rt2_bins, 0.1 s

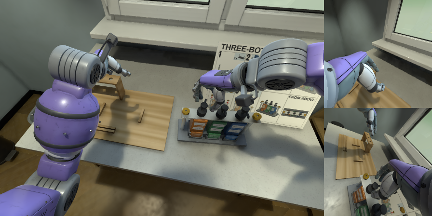R 440 -118 205, -1 -1 -100, 75 66 -1, 38, tips 15 20 125, 24 74 126, 6 73 126, -10 40 66. L 538 157 242, 44 -44 -78, -71 -71 0, 26, tips 15 -19 124, 15 -76 126, 6 -44 74, -10 -41 66. Base. Head 3 54. Camera 147 3 573, 58 3 -81, 5 -100 0

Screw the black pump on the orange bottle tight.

0 128 128 128 128 128 152 152 128 128 128 128 128 128 128 128 128 128 128 128 128 128 128 128 128 128 186 128 128 128 128 128 128 128 128 128 128 128 128 128 128 128 128 128
